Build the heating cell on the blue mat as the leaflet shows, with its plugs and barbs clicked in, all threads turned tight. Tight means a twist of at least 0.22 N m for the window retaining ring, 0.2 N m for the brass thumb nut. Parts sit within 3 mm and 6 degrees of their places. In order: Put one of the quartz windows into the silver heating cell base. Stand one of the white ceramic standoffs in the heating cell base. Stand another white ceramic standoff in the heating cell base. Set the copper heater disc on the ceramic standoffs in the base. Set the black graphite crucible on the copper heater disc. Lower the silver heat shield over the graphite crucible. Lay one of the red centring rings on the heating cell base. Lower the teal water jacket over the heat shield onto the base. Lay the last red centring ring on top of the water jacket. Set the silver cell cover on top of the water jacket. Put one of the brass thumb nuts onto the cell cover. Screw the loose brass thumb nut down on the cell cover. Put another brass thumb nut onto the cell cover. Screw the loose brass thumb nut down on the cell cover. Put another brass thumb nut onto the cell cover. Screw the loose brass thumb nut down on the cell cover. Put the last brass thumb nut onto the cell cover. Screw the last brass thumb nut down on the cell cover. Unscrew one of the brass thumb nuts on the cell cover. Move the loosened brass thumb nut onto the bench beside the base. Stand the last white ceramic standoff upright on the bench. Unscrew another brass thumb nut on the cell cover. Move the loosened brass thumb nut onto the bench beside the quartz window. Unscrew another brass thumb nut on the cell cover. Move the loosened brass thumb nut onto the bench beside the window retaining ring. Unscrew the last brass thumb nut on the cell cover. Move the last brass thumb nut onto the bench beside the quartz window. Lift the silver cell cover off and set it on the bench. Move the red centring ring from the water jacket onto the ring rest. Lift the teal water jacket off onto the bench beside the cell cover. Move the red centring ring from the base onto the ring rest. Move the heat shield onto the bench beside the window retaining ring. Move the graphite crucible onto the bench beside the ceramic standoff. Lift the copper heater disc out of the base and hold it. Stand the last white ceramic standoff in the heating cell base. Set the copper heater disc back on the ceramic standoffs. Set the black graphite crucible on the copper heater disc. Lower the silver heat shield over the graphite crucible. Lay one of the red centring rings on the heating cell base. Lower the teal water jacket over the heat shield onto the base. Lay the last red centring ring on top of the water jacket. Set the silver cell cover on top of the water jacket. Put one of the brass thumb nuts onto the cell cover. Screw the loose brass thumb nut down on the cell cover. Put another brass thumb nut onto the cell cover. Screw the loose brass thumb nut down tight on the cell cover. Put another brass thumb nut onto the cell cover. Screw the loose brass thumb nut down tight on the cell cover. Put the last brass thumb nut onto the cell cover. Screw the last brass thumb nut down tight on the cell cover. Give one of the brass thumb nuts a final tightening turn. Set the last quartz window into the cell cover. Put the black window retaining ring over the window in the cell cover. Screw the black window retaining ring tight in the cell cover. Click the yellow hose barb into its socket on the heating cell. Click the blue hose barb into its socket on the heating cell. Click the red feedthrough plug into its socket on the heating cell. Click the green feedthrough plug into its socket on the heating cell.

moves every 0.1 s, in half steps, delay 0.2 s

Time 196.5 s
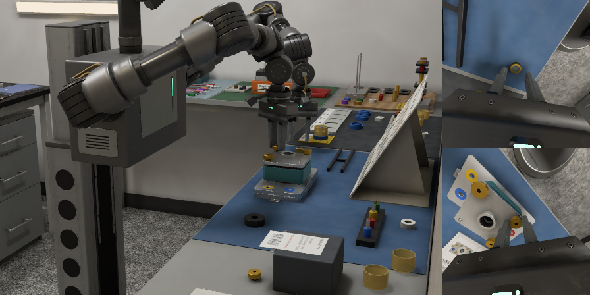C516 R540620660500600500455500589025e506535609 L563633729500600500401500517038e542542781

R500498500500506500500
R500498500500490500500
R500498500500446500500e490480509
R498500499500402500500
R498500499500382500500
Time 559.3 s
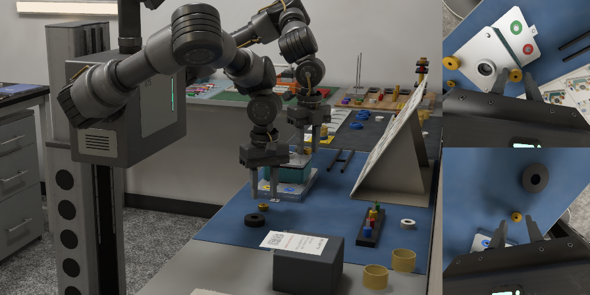C516 R527633602501600500406501466039e489533563 L560621652500600500581500559034e551534711

hold
hold
L499500502500500500495
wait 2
L499500502500550500500e493488497
L499500502500600500500
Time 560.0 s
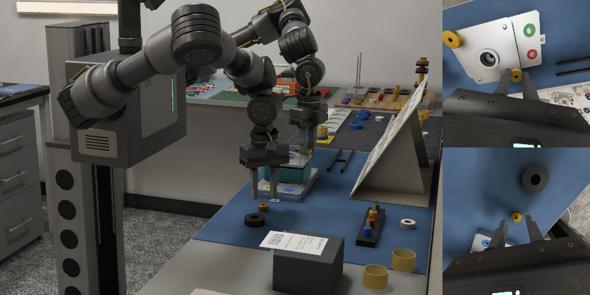C516 R527633602501600500406501466039e489533563 L560621652500600500571500570024e551534711

L501500503500622500500
L501500503500624500500e484476491
L501500503501624498500
L501500503501624498500
L501500503501624498500e482476491
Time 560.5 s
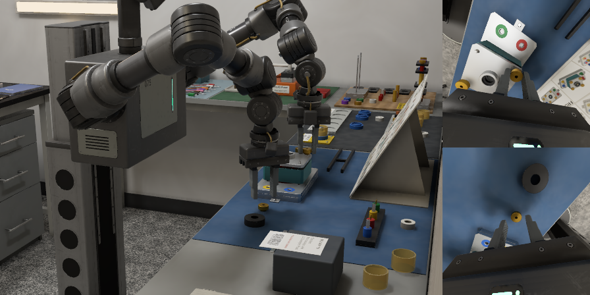C516 R527633602501600500406501466039e489533563 L559621652500600500597500477024e548529710

L504500502501622498500
L504500502501624498500
L504500502501624498500e490488494
L504500502501626498500
L504500502501624498500e500500500
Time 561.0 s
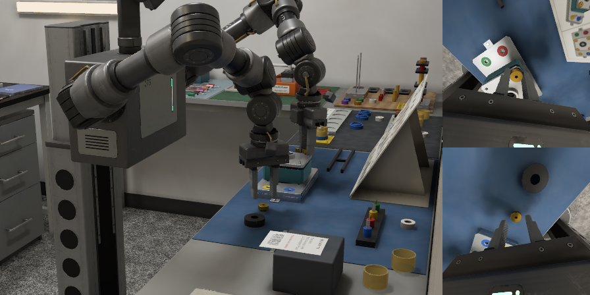C516 R527633602501600500406501466039e489533563 L559621652500600500522500402024e544524709

L504500500501622498500
L504500500500624500500e502502501
L503500499500626500500
L503500499501624498500e501502503
L503500499499622497500
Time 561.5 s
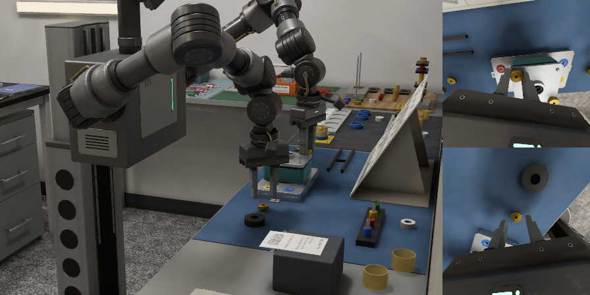C516 R527633602501600500406501466039e489533563 L559621653500600500421500438024e543523708

L503500499500624500500e503502503
L503500499500624500500
L503500499500624500500e502502501
L501500498500622500500e504504502
L501500498500624500500e502502501
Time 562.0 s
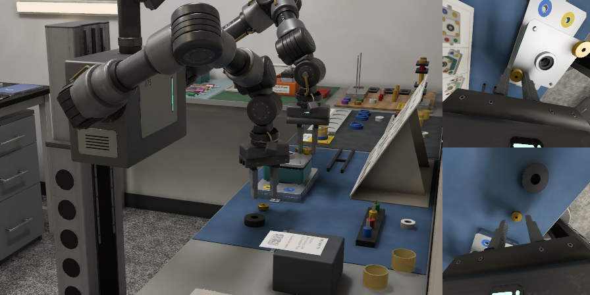C516 R527633602501600500406501466039e489533563 L560621653500600500410500543024e544523708

L501500498500624500500
L501500498500616500500
L500500500500576500500
L500500500500532500510
hold
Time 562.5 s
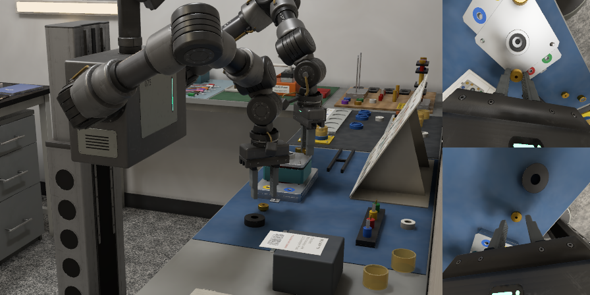C516 R527633602501600500406501466039e489533563 L560621653500600500486500599024e542522708

L500500500500490500500
L500500500500446500500
L500500500500402500500
L500500500500380500500
L500500500500378500500
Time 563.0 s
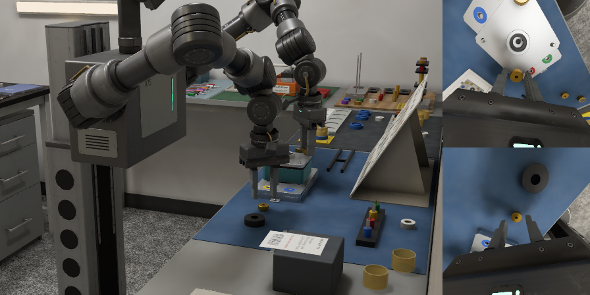C516 R527633602501600500406501466039e489533563 L560621652500600500455500589034e544524708

L500500500500378500500
L500500500500378500500e513518505
L500500500500376500500
L500500500500376500500
L500500500500378500500
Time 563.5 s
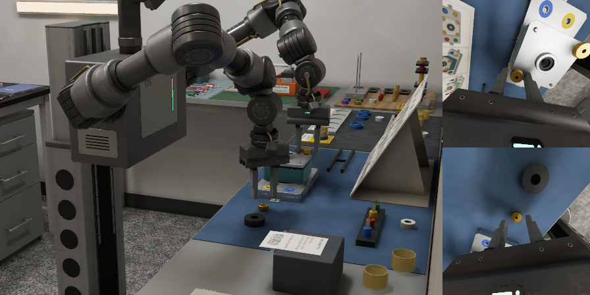C516 R527633602501600500406501466039e489533563 L560621652500600500400500499034e548529710

L500500500501376498500
L500500500501376498500e510516502
L500500500500376500500e502504501
L500500500500378500500e499498502
L498500499500378500500e500502500
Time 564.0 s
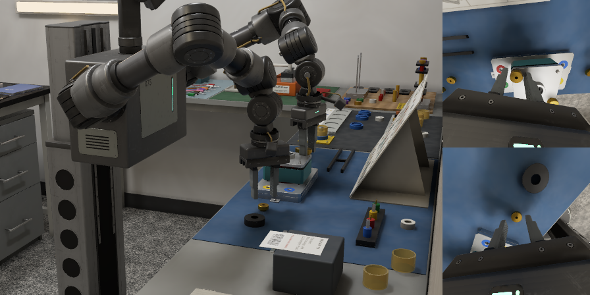C516 R527633602501600500406501466039e489533563 L560621652500600500458500409034e551534711

L498500499500376500500e500498500
L500500500500376500500
L500500500500378500500e497496501
L499500502500376500500
L500498500500380500500e497496501
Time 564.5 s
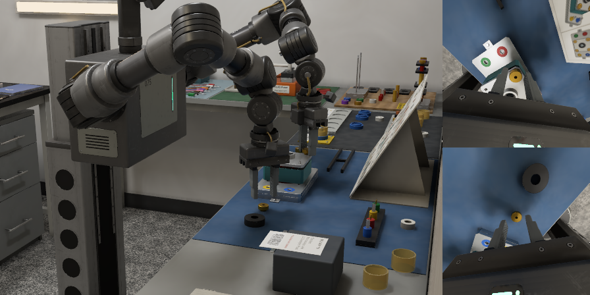C516 R527633602501600500406501466039e489533563 L560621652500600500563500422034e551534711

L500500500500378500500e500498500
L500500500500378500500e500498500
L500500500500376500500e500500500
L500500500500376500500
L500500500500386500487e505508504
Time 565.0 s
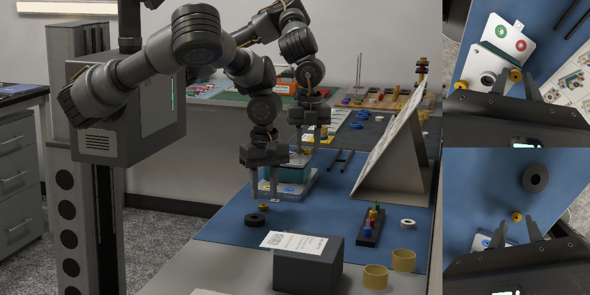C516 R527633602501600500406501466039e489533563 L560621652500600500598500522034e551534711

L500500500500424500500
L499498502500466500500
hold
L500500500
hold
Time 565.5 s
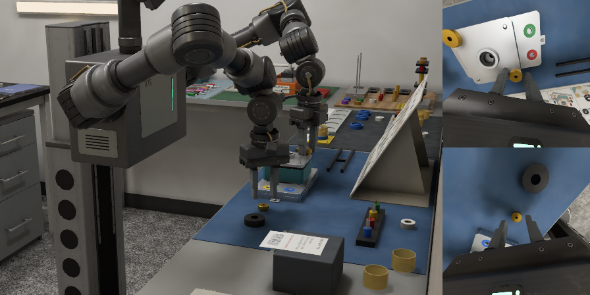C516 R527633602501600500406501466039e489533563 L560621653500600500570500571034e552535712

hold
hold
hold
L502500501501550498495e492486499
L502500501501600498500
L502500501500622500500e485476494
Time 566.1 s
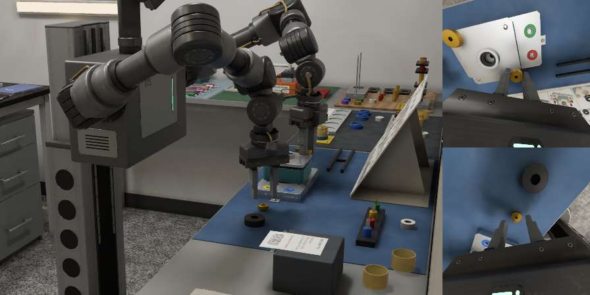C516 R527633602501600500406501466039e489533563 L560621652500600500579500562025e551535711

L502500501500622500500
L502500501501624498500
L502500501501624498500e483476493
L502500501501624498500
L502500501501626498500e482474491
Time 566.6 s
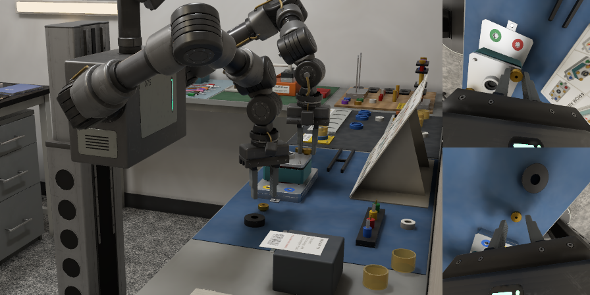C516 R527633602501600500406501466039e489533563 L559621652500600500591500458025e548529710

L502500501501626498500
L504500502500626500500
L504500502500624500500
L504500502501624498500e494494498
L500500500501626498500e502502501
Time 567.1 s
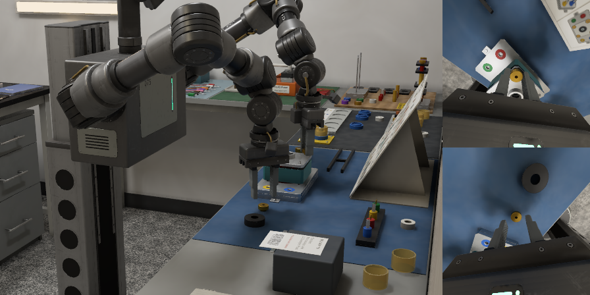C516 R527633602501600500406501466039e489533563 L560621653500600500502500400025e544524708

L500500500500624500500
L500500500500622500500e500500500
L500500500500624500500
L502500501500622500500e502502501
L502500501500622500500
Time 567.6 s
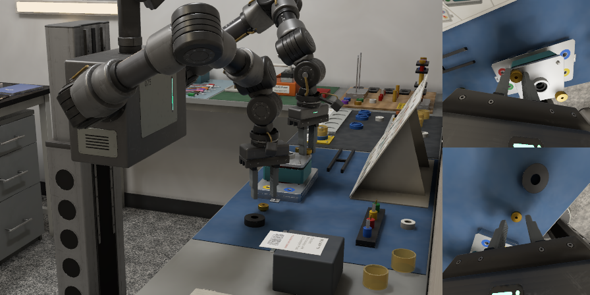C516 R527633602501600500406501466039e489533563 L560621652500600500410500456024e544524708

L502500501500622500500e502502501
L502500501501622498500e500502500
L502500501501624498500e502504501
L502502501501624498500e502504501
L504502502500622500500
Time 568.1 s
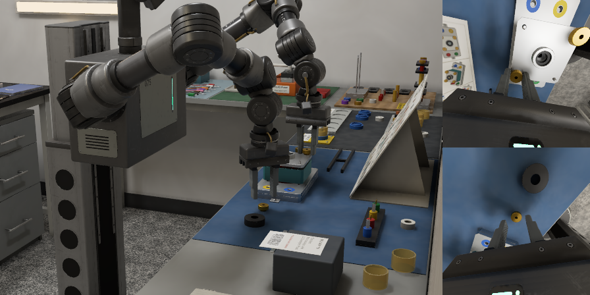C516 R527633602501600500406501466039e489533563 L559621652500600500421500561024e544524708

L504502502500616500500
L504500502500576500500
L504500502501532498510
L504500502501506498500
L504500502501488498500
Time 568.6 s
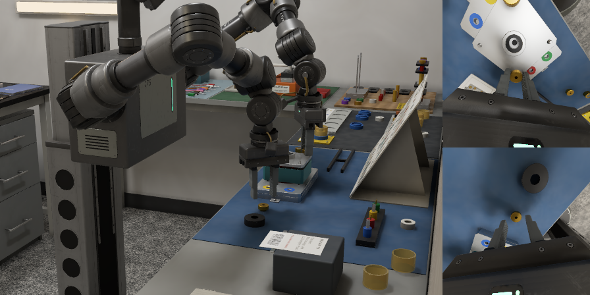C516 R527633602501600500406501466039e489533563 L559621652500600500488500599024e542522708

L501500498500446500500
L498500499500404500500
L498502499500382500500
L500500500500378500500
L500500500500376500500
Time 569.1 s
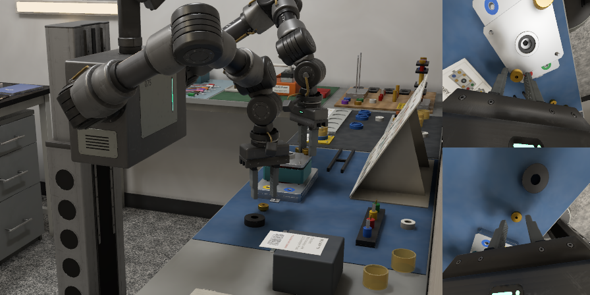C516 R527633602501600500406501466039e489533563 L560621652500600500435500576034e545525709

L500500500498378499500
L500500500498378499500
L499500502500378500500
L500500500500378500500
L500500500500378500500e510516502
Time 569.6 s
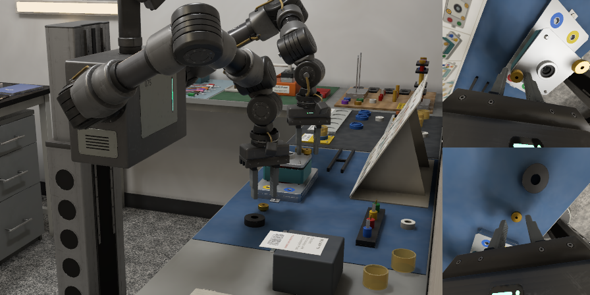C516 R527633602501600500406501466039e489533563 L560621653501600500403500475034e550532711

L500500500500378500500e504506500
L500500500500376500500e500500500
L500500500500378500500
L500500500500378500500e498498499
L500500500500378500500
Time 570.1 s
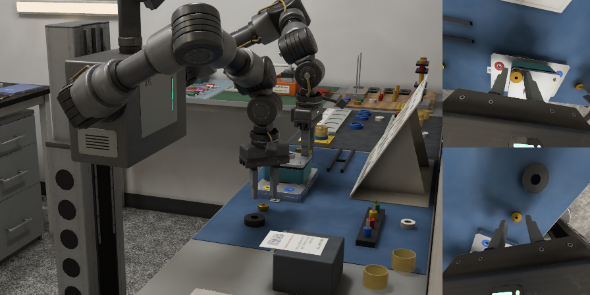C516 R527633602501600500406501466039e489533563 L560621652501600500480500402034e551535711

L498498499500378500500e496494498
L497500501500378500500e499498502
L500500500500378500500e497496501
L500500500500378500500e500500500
L500500500500376500500e502502501
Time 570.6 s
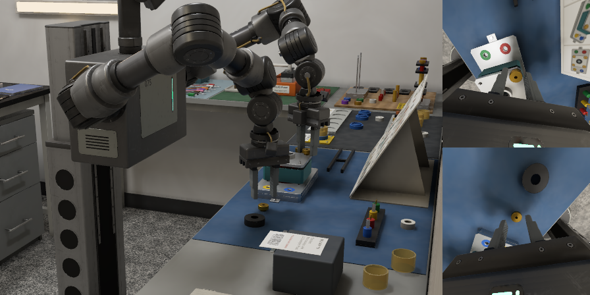C516 R527633602501600500406501466039e489533563 L560621653500600500579500439034e551534711

L500500500500378500500e499498502
L500500500500378500500
L500498500500378500500e499498502
L500500500498384499487e499498502
L500500500498424499500
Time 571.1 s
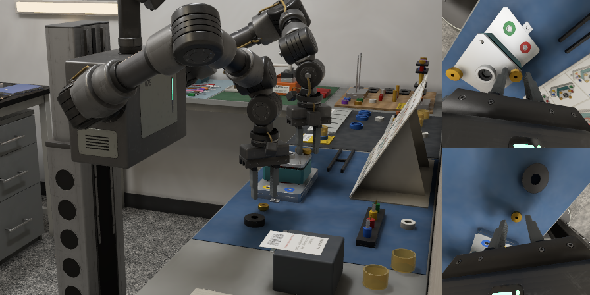C516 R527633602501600500406501466039e489533563 L560621652500600500590500544034e551535711

L497500501500468500500
L500500500
hold
hold
L500500500500500500495
hold
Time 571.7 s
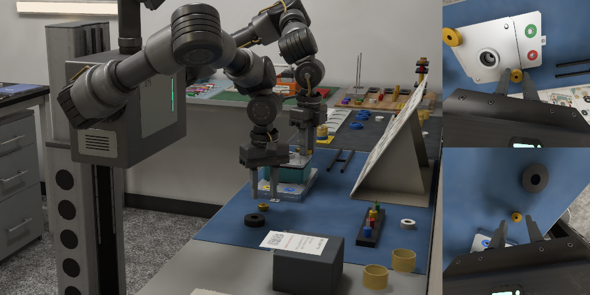C516 R527633602501600500406501466039e489533563 L560622652500600500569500573025e551535711

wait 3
L502500501
hold
hold
L502500501500548500490
L502500501500594500500e490482498
L502500501500614500500
L502500501500616500500
L504500502500616500500e485476494
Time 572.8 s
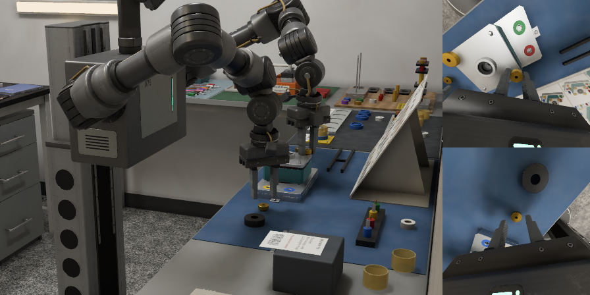C516 R527633602501600500406501466039e489533563 L559622652500600500596500528025e550532711

L504500502500618500500
L504500502501616498500
L504500502501616498500
L504500502501616498500e480476490
L504500502501616498500
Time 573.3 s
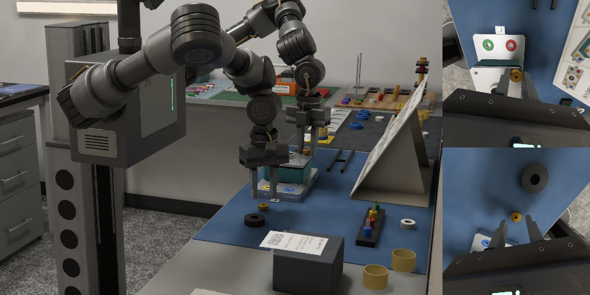C516 R527633602501600500406501466039e489533563 L559622652500600500572500431025e547527710

L504500502501616498500e492490494
L504500502501616498500
L504500500500618500500e498496499
L504500500500610500500
L504500500501586498500
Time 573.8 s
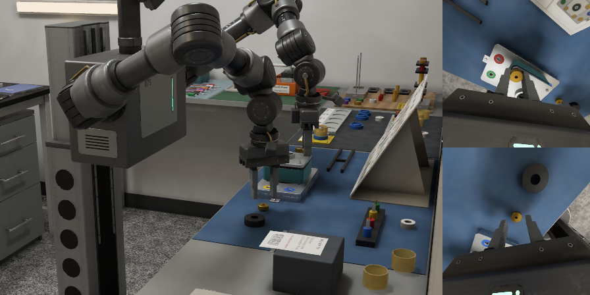C516 R527633602501600500406501466039e489533563 L559622653500600500476500403025e544524708

L504500500501560498500e497498501
L504500500501546498500e508510506
L504500500500542500500
L504500500500542500500
L504500500499540497500
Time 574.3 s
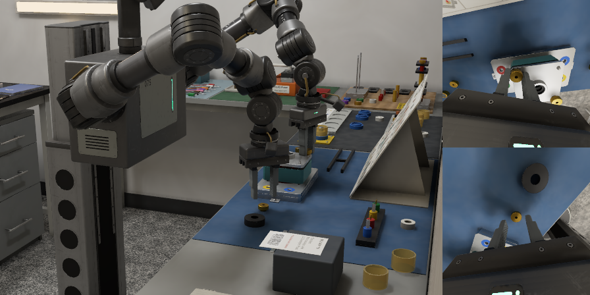C516 R527633602501600500406501466039e489533563 L559622653500600500427500431025e544525708

L504500500499540497500
L504500500500542500500
L504500500500542500500e504506502
L504500500500542500500
L504500500498542499500
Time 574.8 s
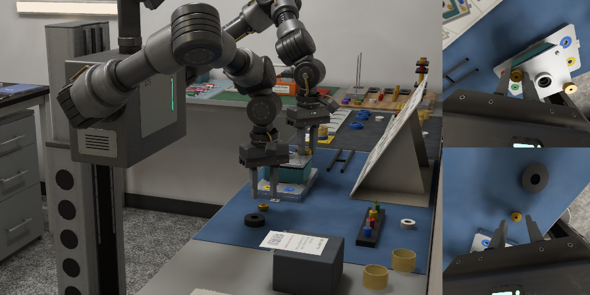C516 R527633602501600500406501466039e489533563 L559622653500600500407500462025e544524708

L503500499499540497500
L503500499501542498500
L503500499500542500500e504504502
L502500501500542500500e510512506
L504500502500540500500
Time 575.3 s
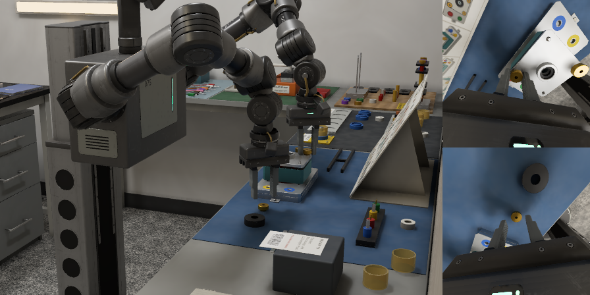C516 R527633602501600500406501466039e489533563 L559622652500600500400500498024e544524708

L504500502500530500500
L504500502501522498500
L504500502501516498500
L504500502501516498500
L504500502500516500500
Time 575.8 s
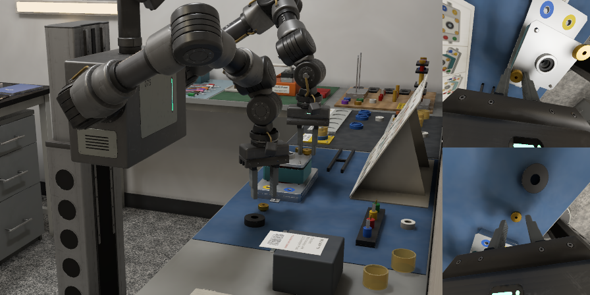C516 R527633602501600500406501466039e489533563 L559622652500600500402500522024e544524708

L504500502500516500500
L502500501500516500500
L500500500500496500500
hold
hold
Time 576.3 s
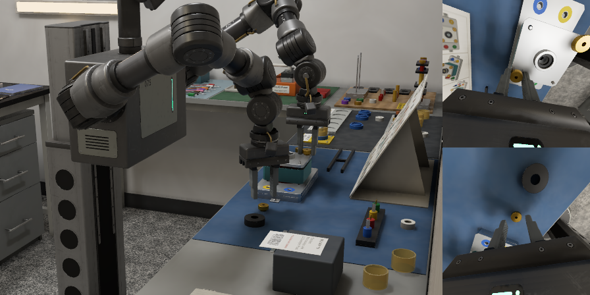C516 R527633602501600500406501466039e489533563 L559622653500600500404500530024e544524708

hold
hold
L502500501500510500500
L502500501500522500500
L502500501500520500500
hold
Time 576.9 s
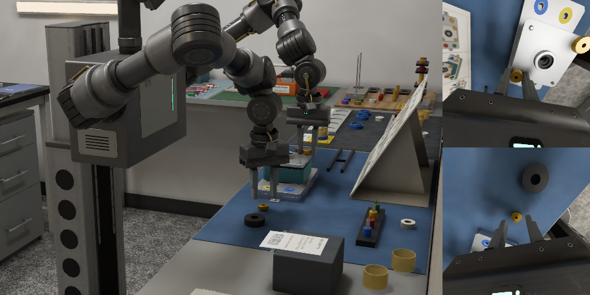C516 R527633602501600500406501466039e489533563 L559622653500600500406500534024e544524708

hold
R499518502
R498534504499500502500
R498536504
R501526503
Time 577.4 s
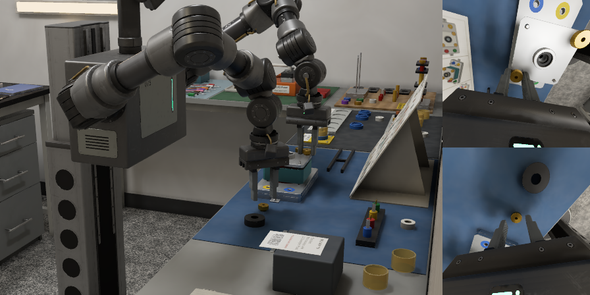C516 R527637602500600500406500466039e491535563 L559622653499600500407500537024e544524708

R502518501
R500510500500500500483 L500500500500502500511
R500504500
hold
hold
